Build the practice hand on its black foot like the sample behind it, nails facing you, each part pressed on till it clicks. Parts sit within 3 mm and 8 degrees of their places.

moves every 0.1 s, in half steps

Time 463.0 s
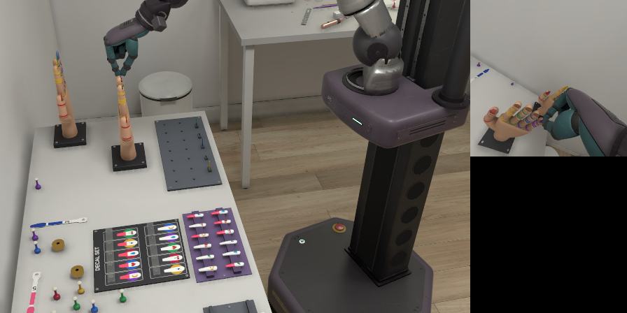C536 R432659556488599501401488491000t514541623i516552626m507545562r489543556l478541551e541566569

hold
Ri502487495
R503500500t501505498i500493497
Rt499500500i499500500
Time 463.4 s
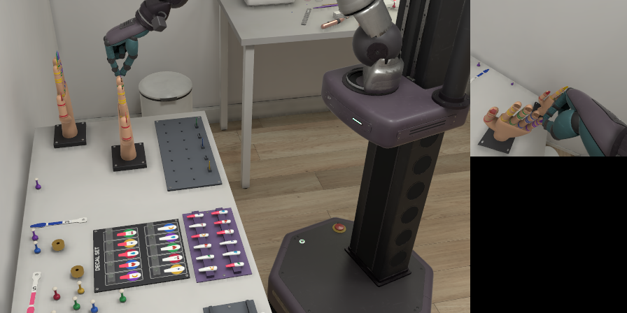C536 R432659556488599501401488491000t514541623i516553626m507545562r489543556l478541551e541566569

Rt500498500i500502500
Rt500496500i499504500
Rt501493500i499507499m500500502r500499502l500499502
R502498501t501492501i499507500m500499507r501497503l500499504
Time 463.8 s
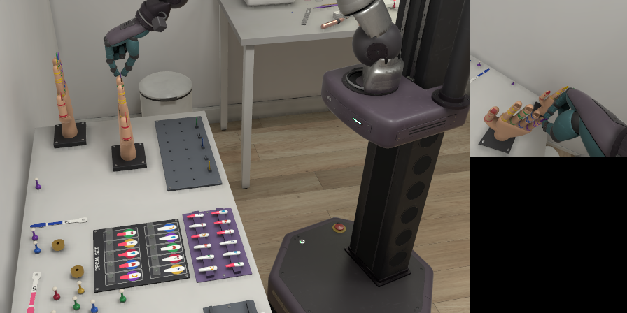C536 R432659556488599501401488491000t514537623i516557625m507545563r490543556l478541552e541566569

Rt501496501i500504500m500499505r500498506l500499503
Ri500501500m500499507r500499504l501499505
Rm500500505l501499504
Rm499500505r500500502l501499504
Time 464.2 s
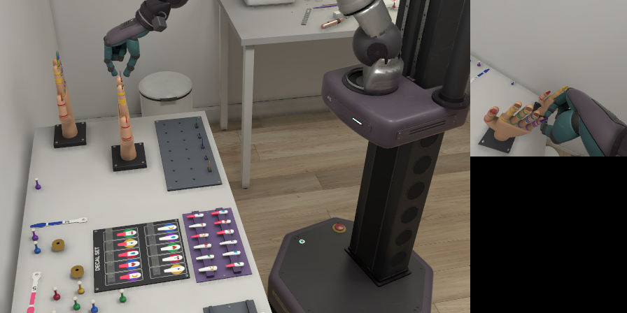C536 R432659556488599501401488491004t515533624i516561625m507543571r490540562l478539557e541566569

Rr500500502
R502494501m500500502r500500502
R503488500m500500501r500500502
R503480500r500500502
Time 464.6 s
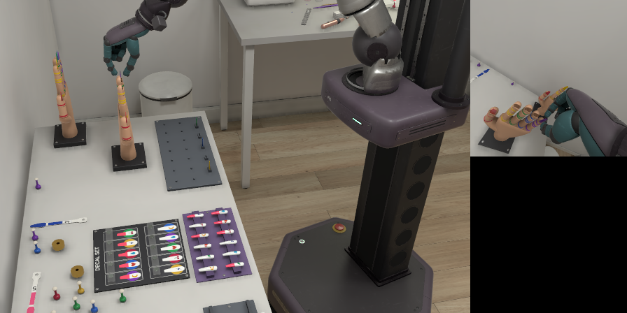C536 R432659556488599501401488491004t515533624i516561625m506543574r490540564l479539559e541566569

R503472500
R504464501
R510460503500498500500
R532480504
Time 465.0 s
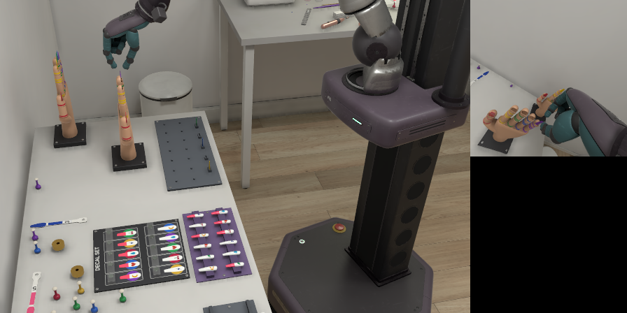C536 R432653556488599501401488490004t515533624i516561625m506543574r490540566l479539559e544564570

R555510506498496499500
R574548505497494500500
R582574506
R587588507500494500500
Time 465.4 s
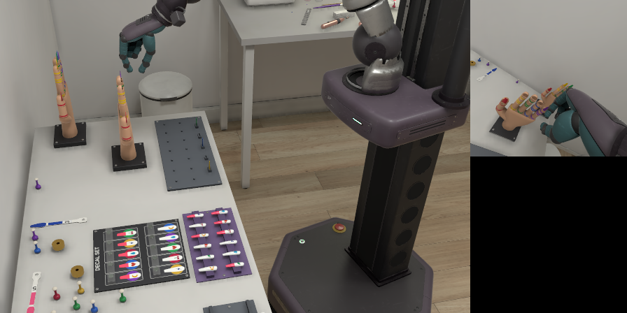C536 R443659557487599500402488488004t515533624i516561625m506543574r490540566l479539559e550562572

R588592505500494500500
R590592506498492499500
R590592506
R590592506498494499500
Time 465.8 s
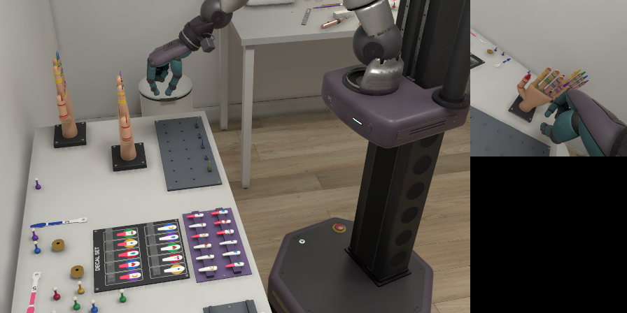C536 R458675558488599499402488484004t515533624i516561625m506543574r490540566l479539559e550562575

R588594505498494499500
R585592506498492499500
R580586507
R568578505500494500500
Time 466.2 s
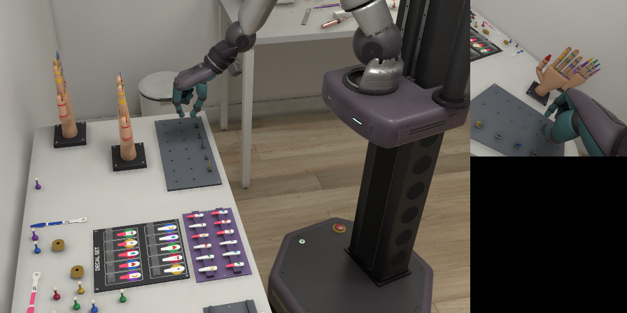C536 R473691558488599498403488480004t515533624i516561625m506543574r490540566l479539559e545566579

R555568503
R536554502
R522540501
R510524503
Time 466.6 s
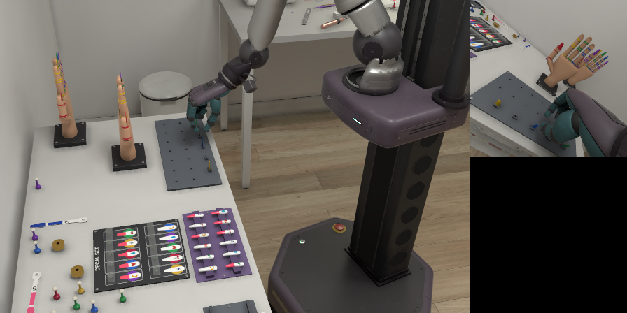C536 R480702559488599498403488479004t515533624i516561625m506543574r490540566l479539559e538570581

hold
hold
hold
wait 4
R501504498497498500500
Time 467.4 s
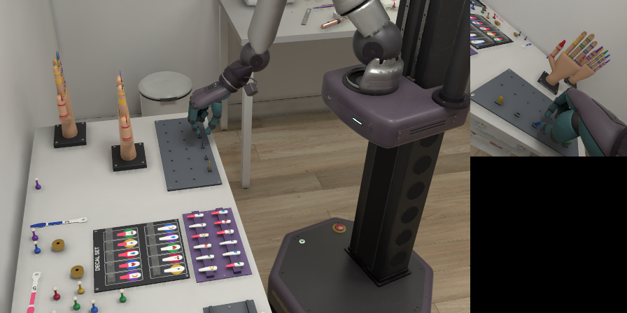C536 R480703559488599498403488479004t515533624i516561625m506543574r490540566l479539559e536571581

R498512499
R500520500
R500526500
R503524500
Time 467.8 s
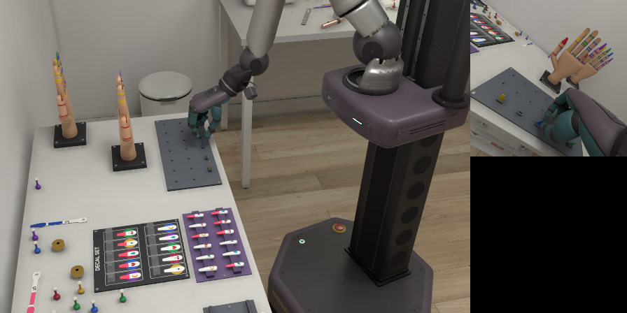C536 R480707559488599497403488478004t515533624i516561625m506543574r490540566l479539559e534574583

R503518500
R502510501
hold
hold
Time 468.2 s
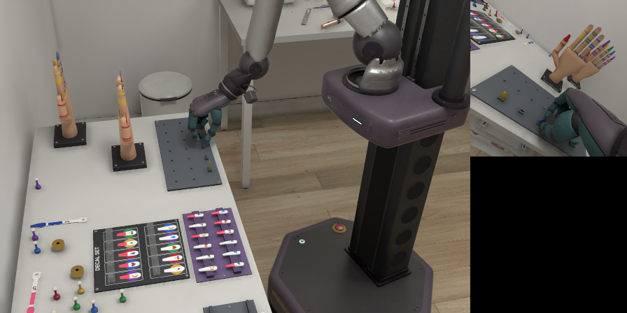C536 R480709559488599497403488478004t515533624i516561625m506543574r490540566l479539559e531576583

hold
Rt500504500i500496500
hold
Rt500504500i500496500
Rt500504500i500495500
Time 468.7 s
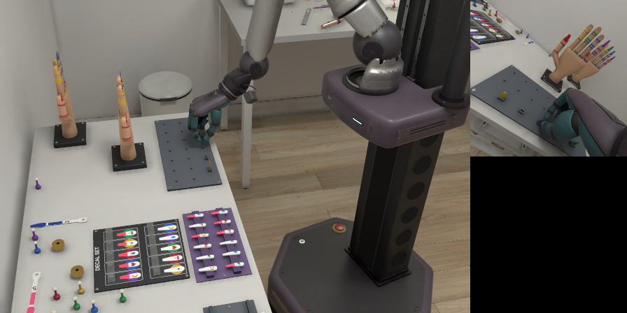C536 R480709559488599497403488478000t515537624i516557625m506543574r490540566l479539559e531576583

Rt500504500
Rt500504500i501495500
Rt500502500
Rt500503499i501495498
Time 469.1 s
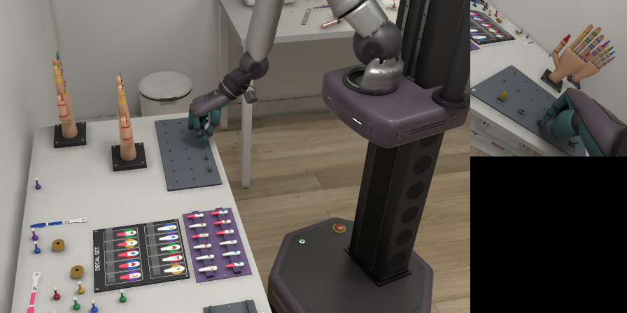C536 R480709559488599497403488478000t515539625i517554626m506543574r490540566l479539559e531576583

Rt501507497i502491496m500500497r500500498l500501498
Rt501511495i502489495r500500497l501500497
Rt501511496i501490496m500500497l501500497
Rm500500497r500500497l501501497
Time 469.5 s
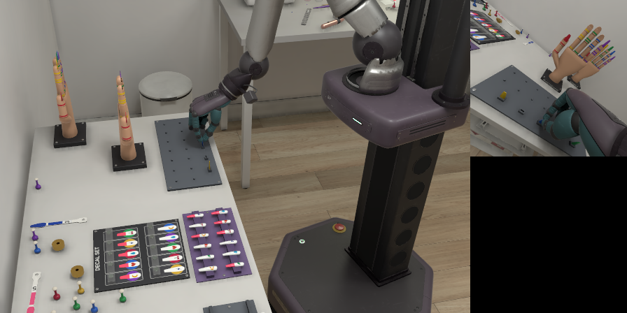C536 R480709559488599497403488478000t515540624i517552625m506543571r490540563l479539557e531576583

Rm500500497r500500497l501500498
R501496498i502490496m500500497l500500498
R500492500m500500497r500500497l500500498
R502486501
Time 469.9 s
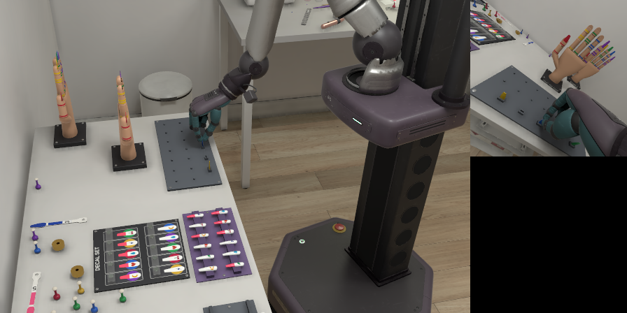C536 R480708559488599497403488478000t515540624i517552625m506544567r490540559l479540554e531576583

R502480501m500500497r500501497l500501498
R496472499
R484464495500502500500m500500497l500501498
R466450492500504500500
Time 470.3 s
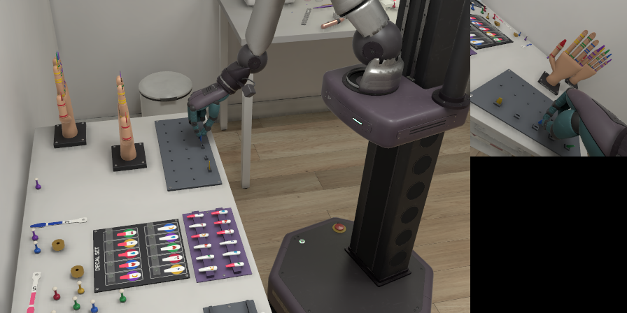C536 R478703559488599497403488479000t515540624i517552625m506544564r490541557l478541552e535573582

R448434489500504500500t502510496m500501498r500501499l500501499
R435418487500506500500
R425404487500508500500
R419396485500508500500t502510497r499502499
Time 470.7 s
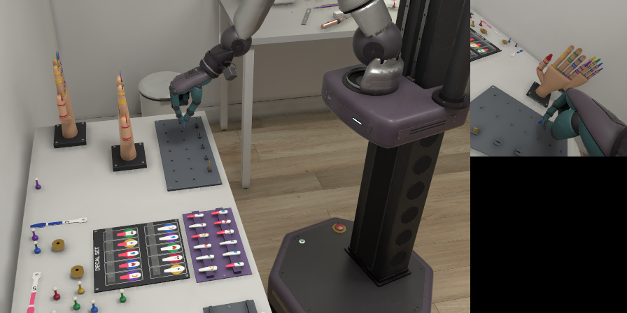C536 R467689556488599497402488483000t515540623i517552625m506545563r490542556l478542551e542567577

R416392483499508502500
R415390484499508502500
R413390483499508502500
R415392484500508500500
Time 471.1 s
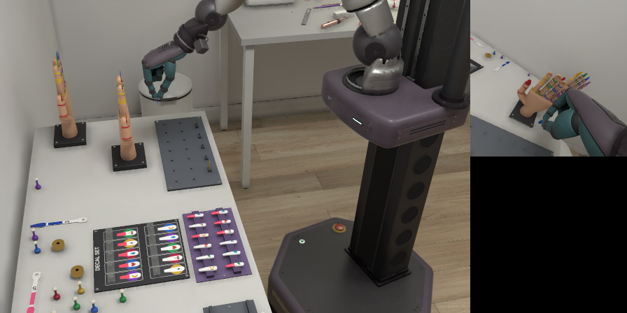C536 R451671553488599497402488487000t515540624i517552625m506545563r490543556l478542551e548563572

R417394484502508501500
R423402486502508501500
R431414486
R446436490499506502500
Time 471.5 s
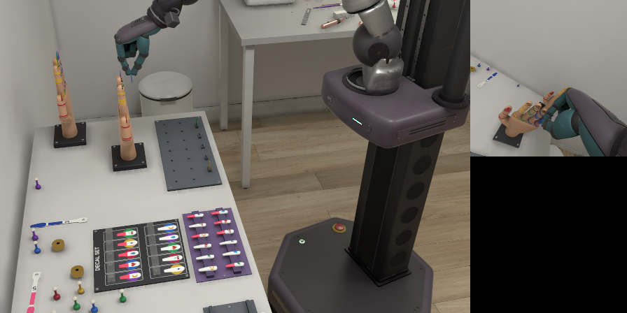C536 R438654551488599498401488491000t515540624i517552625m506545563r490543556l478542551e548562566

R460460493
R475482497
hold
hold
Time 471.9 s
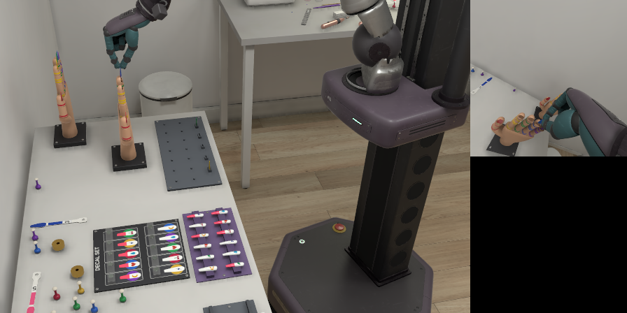C536 R433651550487599498401487493000t515540624i517552625m506545563r490543556l478542551e546563565

hold
hold
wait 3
R504502501502510504500
R506504502502518507500
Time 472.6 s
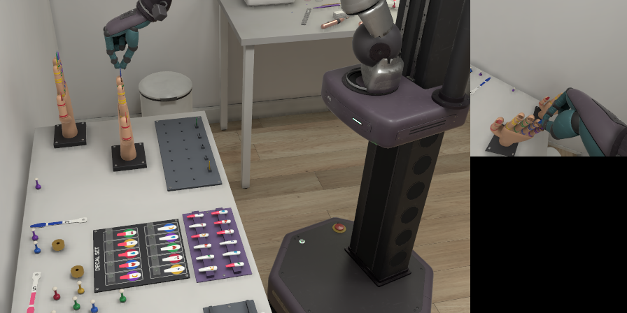C536 R434652550486599499401486496000t515540624i517552625m506545563r490543556l478542551e546563564

R506506499502516507500t503511496
R502506501
R499508502
R496506502
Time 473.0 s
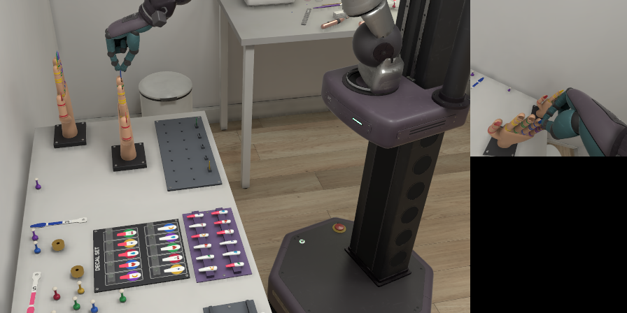C536 R433653550484599501401484501000t516540624i517552625m506545563r490543556l478542551e546563558

R497506500
R500506500
R503508500
R504508501
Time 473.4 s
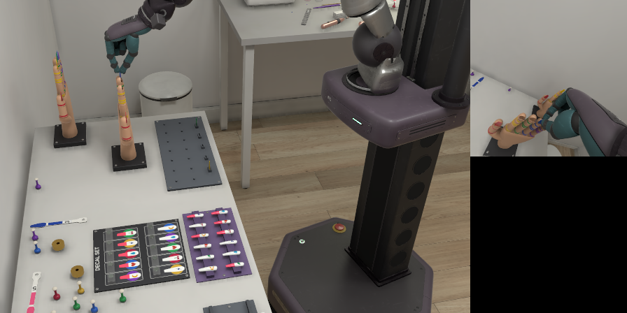C536 R433654550484599501401484501000t516540624i517552625m506545563r490543556l478542551e545563558

hold
hold
hold
R502502501t503518493i503483493m500500501r500500501
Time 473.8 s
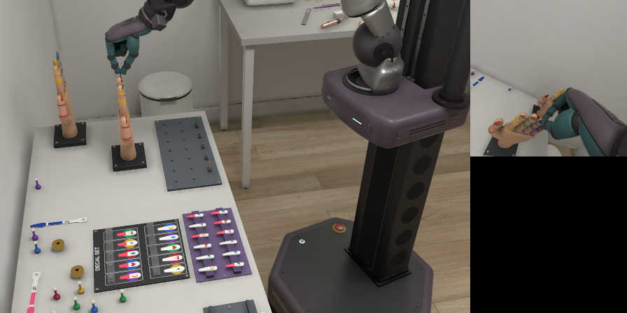C536 R433655550484599501401484501000t516541624i517552625m506545563r490543556l478542551e545563558

R503508502t505527487i505474486
R503516502t505528486i506472485
R506524502
R506528502m500500499r500500499
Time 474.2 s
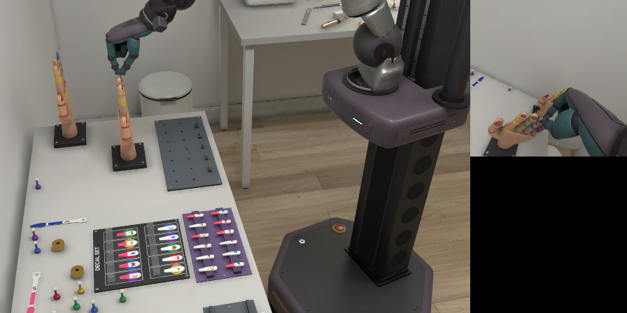C536 R433656550483598500402483501000t515542623i517552625m506545564r490543557l478542551e545564557

R506528502
R506526502
Rt503526487i506471484
hold
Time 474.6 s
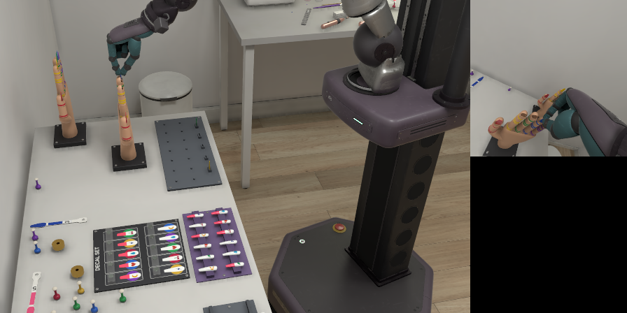C536 R434656550482598500402482501000t515543623i516553625m506545563r490543556l478542551e545564557

hold
R503514500t504521490i505475487
R500506500t503518493i504478490
R500500500500500497500t503515494i504480491
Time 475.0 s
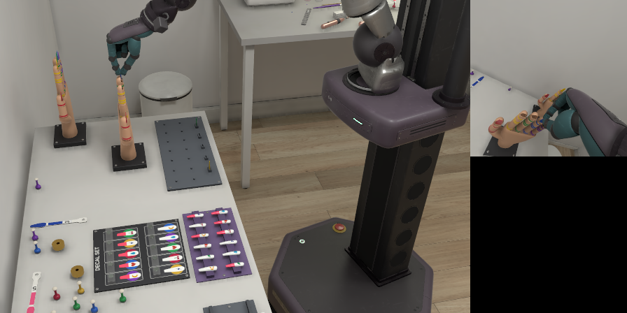C536 R434656550483599501401483501000t515543623i517553625m506545563r490543556l478542551e545564557

R500498500t502514495i503482493
Rt502513495i503484493
R502500501t502512495i503485494
hold
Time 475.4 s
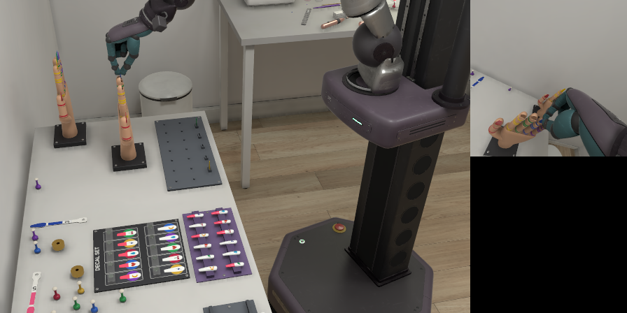C536 R433655550483599500401483501000t515542623i518553626m506545563r490543556l478542551e545564557

Rt501511495i501486494
Rt501511496
Ri501487494
Ri502488495
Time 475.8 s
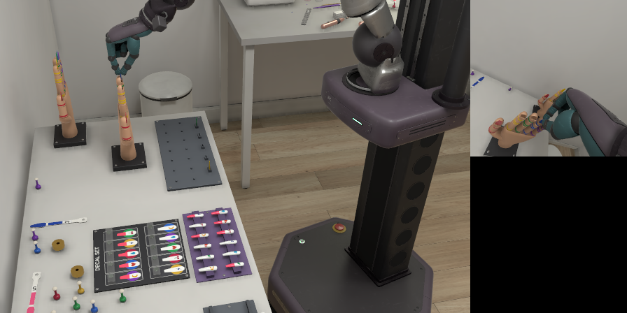C536 R433655550483599500401483501000t515541623i517553625m506545563r490543556l478542551e545564558

R502500501t501506498i501494498
Rt500499500i499500500
R502498501t500498500i500502500
Rt500496500i500503500
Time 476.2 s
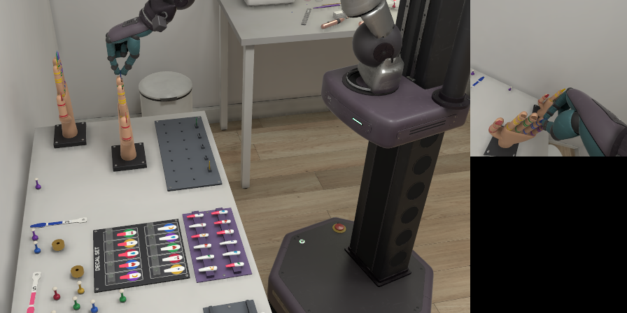C536 R434655550484599500401484501000t515540623i516555626m506545563r490543556l478542551e545564558

Rt500494500i499506499m500500502r500499502l500499501
Rt500493501i499507500m500497504r500500504l501497503
Rt500496501i499505500m500499507r500499503l500499504
Rm500500504r500498506l501499503
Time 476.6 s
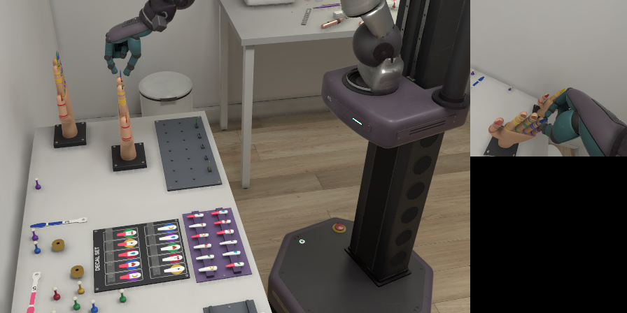C536 R434655550484599500401484501004t514533624i515561625m506543568r490542559l478540554e545564558

Rm500500503l500501504
Ri500499500m500500502r500500503l501499504
Rm500500502r500500502l501499504
Rm500500502r500500502
Rm500500502l500500501
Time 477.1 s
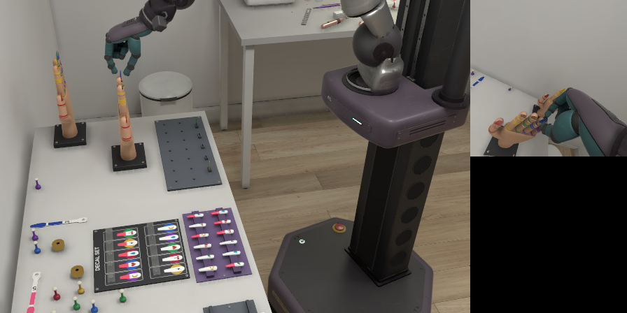C536 R434655550484599500401484501004t515533624i515561625m506543571r490540565l479539559e545564558

Rm500500502r500500501
Rm500500502r500500501
Rm500500502
Rm500501502
R502494501
R502488501
R502480501
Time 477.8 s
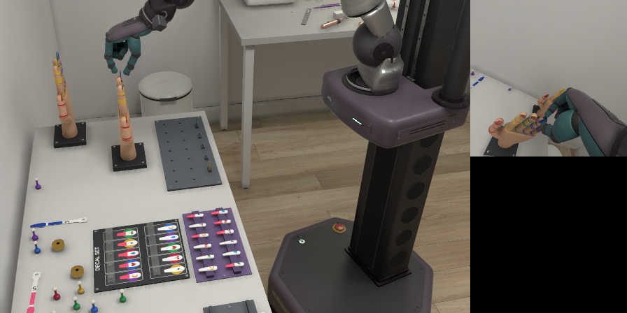C536 R434655550484599500401484501004t515533624i516561625m506544574r490540566l478539559e546563558

R503474502
R508470506
R518474513500498500500
R535500526501494498500
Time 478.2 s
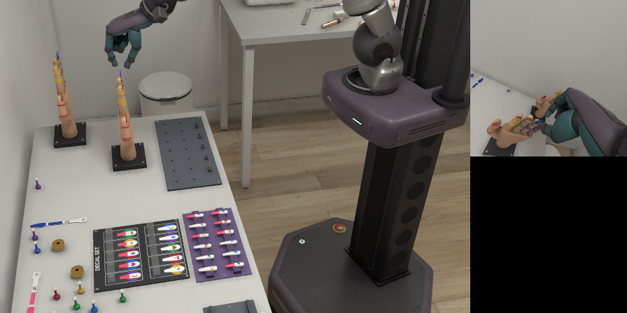C536 R435650551483599500401483501004t515533624i516561625m506544574r490540566l478539559e548562559

R551530542501492498500
R565558553500490497500
R572576561500488497500
R577584564500488497500
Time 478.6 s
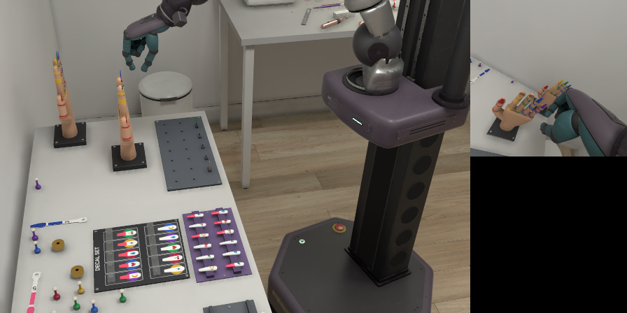C536 R444658559485599500401485495004t515533624i516561625m506544574r490540566l478539559e552561568

R579588565500488497500
R579588565500488497500
R577588564500488497500
R577586564498488499500
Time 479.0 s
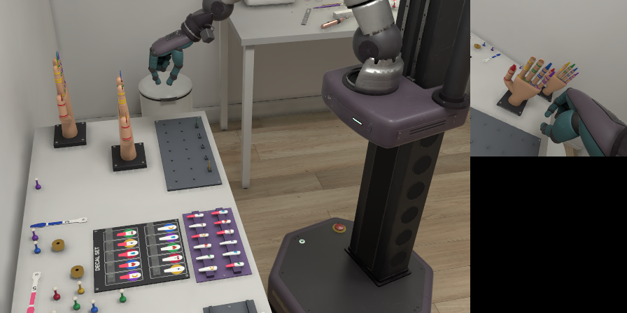C536 R458674570487599499402487488004t515533624i516561625m506544574r490540566l478539559e553564585

R578586563498488499500
R573586559498488499500
R567588554501490498500
R552586541501492498500
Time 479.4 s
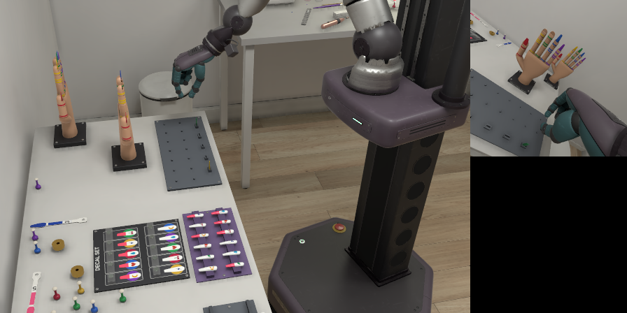C536 R470689581487599498403487481004t515533624i516561625m506544574r490540566l478539559e555572605

R537580527500494500500
R521566513
R510548507
R503528502
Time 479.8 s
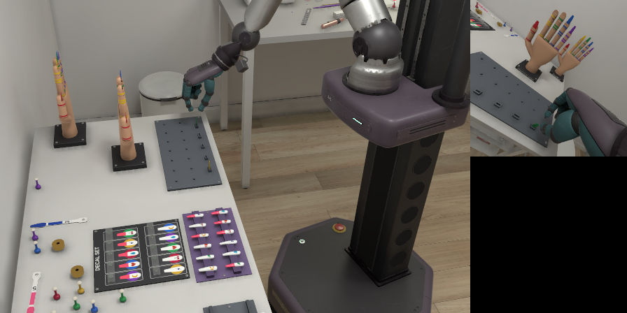C536 R475702584488599497403487478004t515533624i516561625m506544574r490540566l478539559e551580614

hold
hold
hold
hold
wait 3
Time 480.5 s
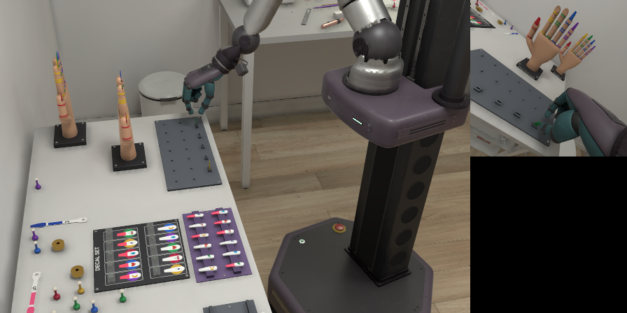C536 R475703585488599497403487478004t515533624i516561625m506544574r490540566l478539559e550581614

R501504498501500498500
R501512498
R501520498
R501526498
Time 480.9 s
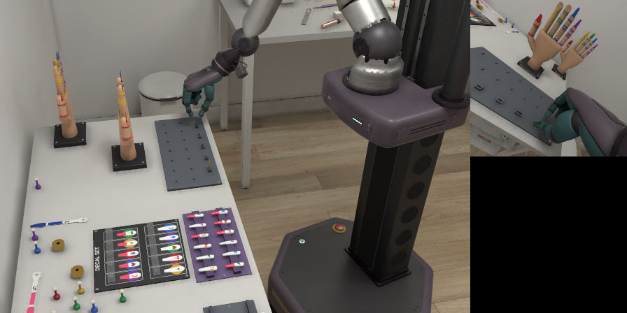C536 R475706584488599498403488478004t515533624i516561625m506544574r490540566l478539559e548582614

R501524498
R501518498
hold
R503504500
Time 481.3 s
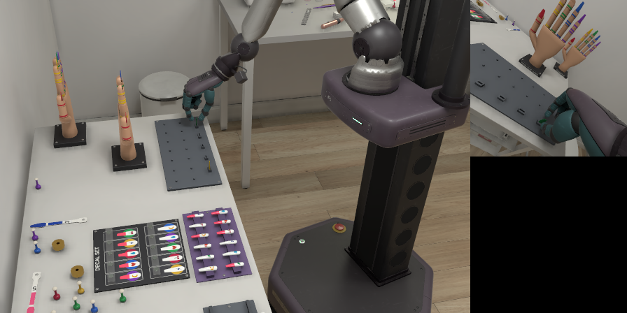C536 R475709584488599498403488478004t515533624i516561625m506544574r490540566l478539559e546584614

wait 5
R501498498
hold
hold
Rt500505500i500495500
hold
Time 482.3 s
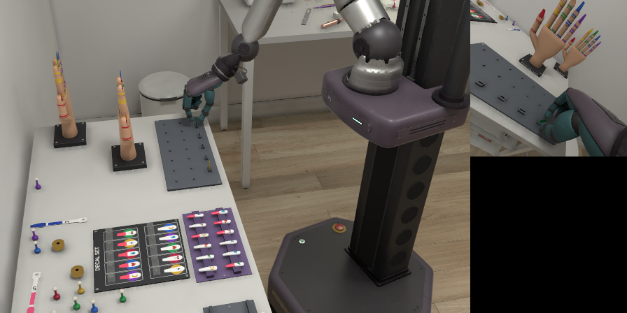C536 R475709584488599498403488478003t515534624i516560625m506544574r490540566l478539559e545584614

Rt500505500i500495500
Rt500505500i500495500
Rt500505500i500495500
Rt500502500
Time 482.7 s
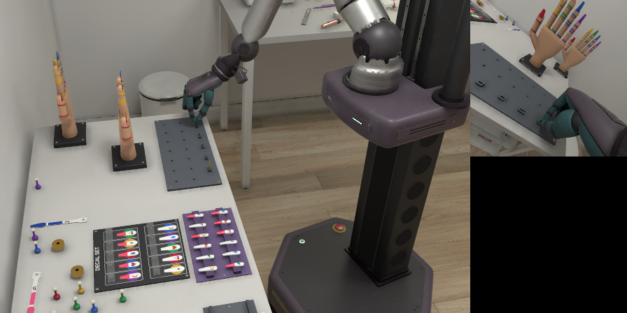C536 R475709584488599498403488478000t515540625i516555626m506544574r490540566l478539559e545584614

Rt501504498i501494498m500500499r500500499
R501500498498500499500t501509496i502490496m500500497r500500497l501500498
Rt501512495i502489495
Ri502490496m500500497r500500497l501501497
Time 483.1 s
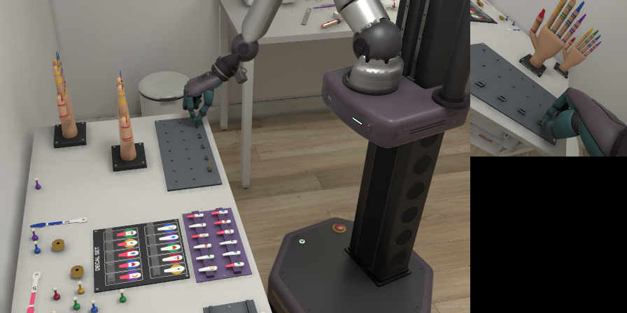C536 R475709584489599497403488479000t515540624i517553625m506544572r490540564l479539558e546584615

Ri502489496m500500497r500500497
Rm500500497l501500498
Rm500500497r500500497l500500498
R503494500
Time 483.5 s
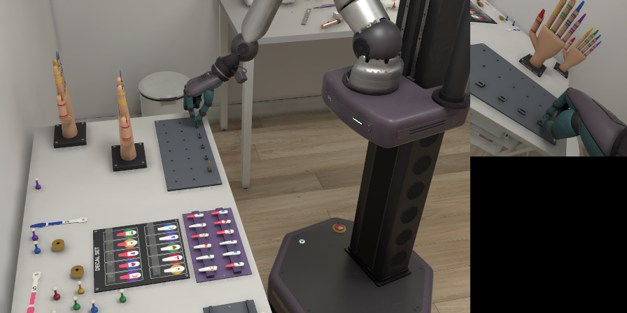C536 R475709584489599497403489479000t515541624i517553626m506544568r490540561l479539555e546584615

R503488500m500500497r500501497l500500498
R503482500
R500478497t502511497m500500497r500501497l500501498
R492470491
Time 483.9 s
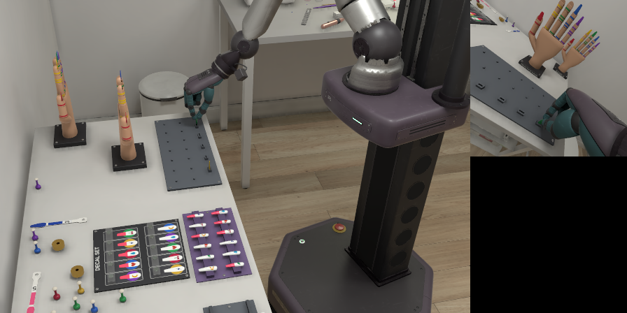C536 R475706584489599497403489478000t515541624i517553626m507544565r490541558l479540553e547583614

R481462481500502500500m500501498r500501498
R469448467500504500500t502511496m500501498l500501499
R459436455
R449422445502506501500
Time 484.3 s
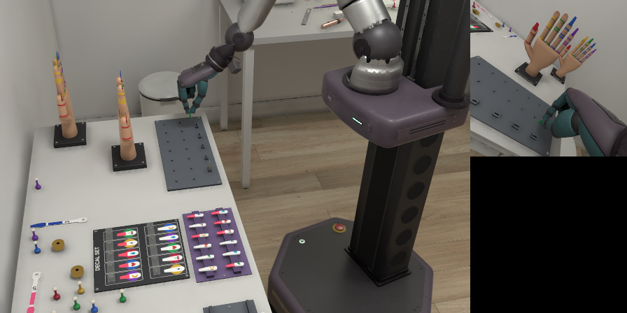C536 R470698579489599497403489480000t515541624i517553626m507545563r490542556l478541551e547576606

R442412440500506500500
R439404435500506500500
R436402435500506500500
R437402434499506502500
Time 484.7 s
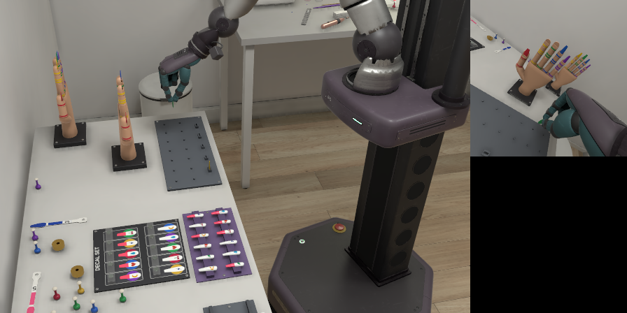C536 R459683569489599498402489483000t515541624i517553626m507545563r490542556l478541551e547567589

R437402434499506502500
R437402434500506500500
R437402434502506501500
R439404435502506501500
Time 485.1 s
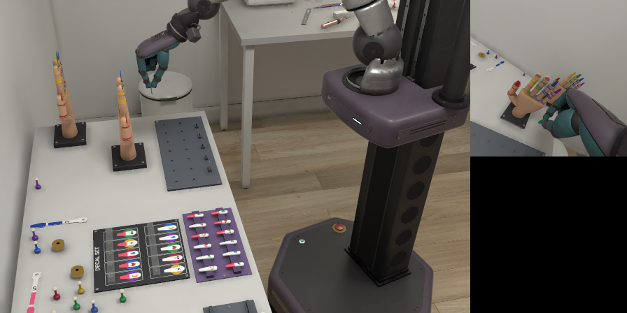C536 R448666557489599498401489487000t515541624i517553626m507545563r490542556l478541551e549562573

R441408439499506502500
R448418446499506502500
R456432455500506500500
R468456466
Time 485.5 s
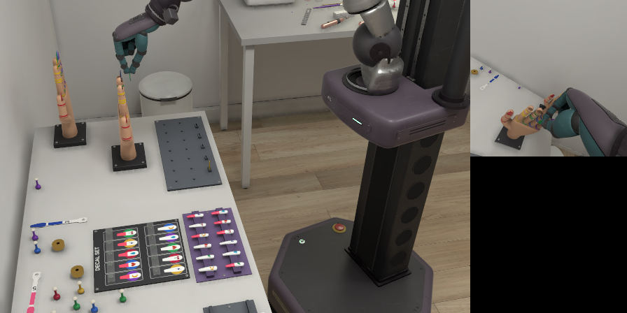C536 R438652547488599498401488491000t515541624i517553626m507545563r490542556l478541551e549562562

R478478476
R487494488
R495498494
hold
